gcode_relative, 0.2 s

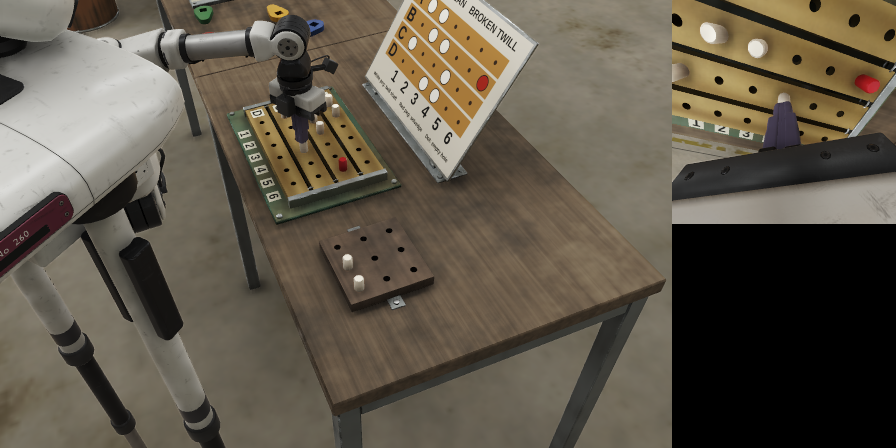R 658 -42 928, 0 0 -100, -15 -99 0, 0. Base. Camera -183 -671 1722, 58 39 -71, 51 -86 -5

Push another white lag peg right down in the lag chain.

G91 G1 X-9.3 Y-10.2 Z12.5
